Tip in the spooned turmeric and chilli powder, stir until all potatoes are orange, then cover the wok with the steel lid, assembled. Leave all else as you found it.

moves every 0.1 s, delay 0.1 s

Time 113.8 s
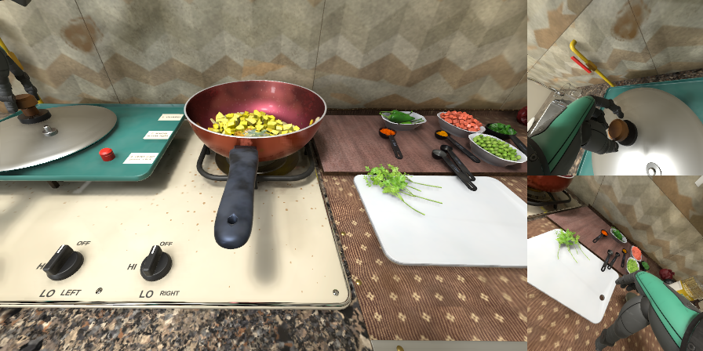C540 R613550291500600500501500600096t515488623i521606624m504606625r487607622l472604602e619570219 L377543359500600500563500423021t500477625i530426626m507456575r491459567l479460560e394544270 E500524

Lt510499500i491503500
Lt504493499i498509499
Lt501489499i501511499
Lt498490499i501509499
Lt497491499i502508499
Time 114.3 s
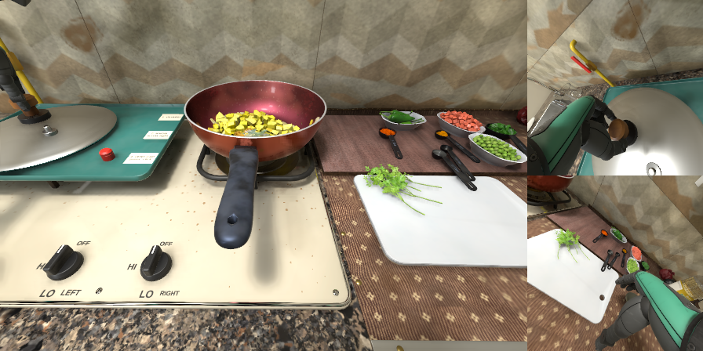C540 R613550291500600500501500600096t515488623i521606624m504606625r487607622l472604602e619570219 L377543359500600500563500423021t517478625i514428625m507456575r491459567l479460560e394544270 E500524

Lt495491498i503508498
Lt494491498i506509498
Lt492490498i507510498
Lt491488498i507511498
Lt492487499i506512498
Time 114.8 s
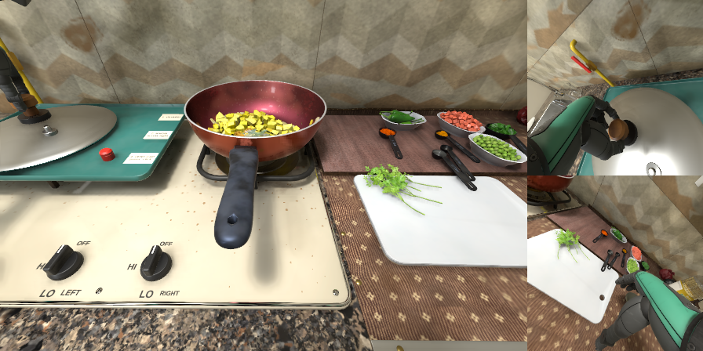C540 R613550291500600500501500600096t515488623i521606624m504606625r487607622l472604602e619570219 L377543359500600500564500423020t510477625i522429625m507456575r491459567l479460560e394544270 E500524

Lt494486499i505512498
Lt496486499i503512498
Lt495497500i504503500
Lt495501499i504499500
Lt496503499i504497500
